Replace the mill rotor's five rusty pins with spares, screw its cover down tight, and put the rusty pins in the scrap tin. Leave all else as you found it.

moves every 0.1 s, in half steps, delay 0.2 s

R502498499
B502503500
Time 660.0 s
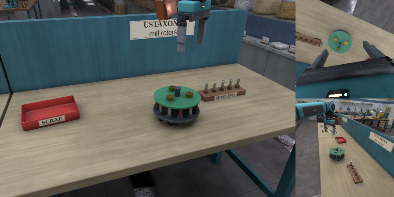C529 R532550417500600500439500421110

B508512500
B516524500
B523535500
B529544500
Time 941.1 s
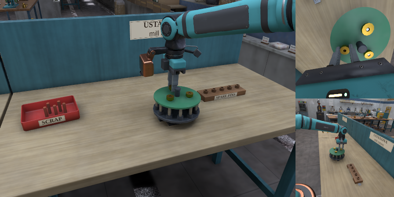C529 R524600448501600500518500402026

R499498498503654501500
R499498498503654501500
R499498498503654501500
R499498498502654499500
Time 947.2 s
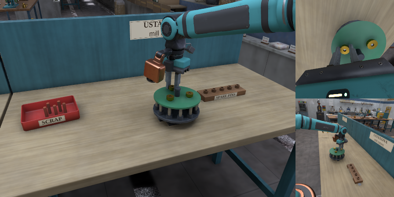C529 R524600448500600500570500429026

R499498498500652500500
R499498498500652500500
R499498498501654502500
R499498498503654501500
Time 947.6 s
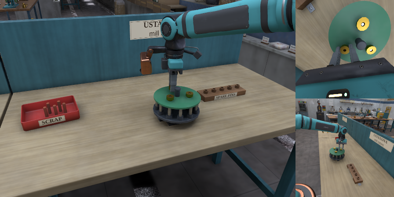C529 R524600448500600500496500400026

R499498498503654501500
R499498498502654499500
R499498498500654500500
R499498498500652500500
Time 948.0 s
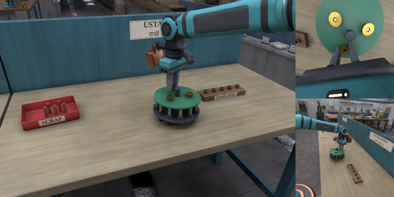C529 R524600448500600500432500427026

R499498498502652499500
R499498498502652499500
R499498498500654500500
R499498498500654500500
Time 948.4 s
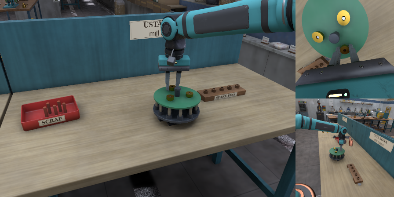C529 R524600448500600500400500509026

R499498498500654500500
R499498498500654500500
R499498498500652500500
R499498498500652500500
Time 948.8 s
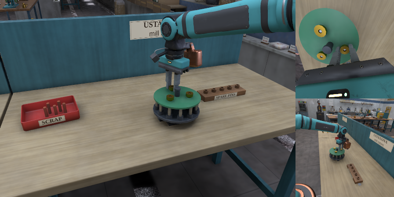C529 R524600448500600500431500572026

R499498498500652500500
R499498498500648500510
R499498498500580500507
R501498497500492500500
